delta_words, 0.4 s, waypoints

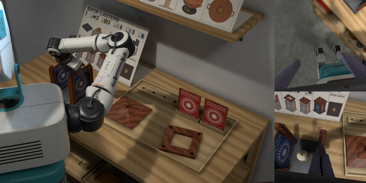R -236 1032 1427, 31 87 39, 79 0 -62, 3. L -542 780 1068, 0 100 0, 97 0 25, 128. Base. Camera 1991, 1 61 79, 100 -1 0

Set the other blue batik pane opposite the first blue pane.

R down 12 tipaway 0 open 31 L right 0 B500500500
